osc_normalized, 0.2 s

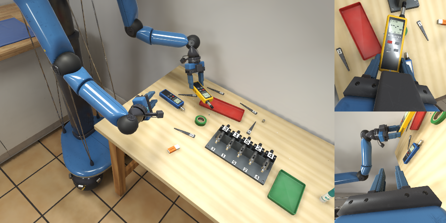R 504 -4 207, -24 95 -21, 48 -7 -88, 30. L 566 305 129, 45 -22 -87, -44 -90 1, 55. Base. Camera 916 -582 855, -34 61 -71, 80 59 11

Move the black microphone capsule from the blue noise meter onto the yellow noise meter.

[0.000, 0.000, 0.000, 0.000, 0.000, 0.000, 0.37, 0.227, 0.167, -0.076, 0.010, 0.029, 0.414, 0.05, 0.000, 0.000, 0.000]
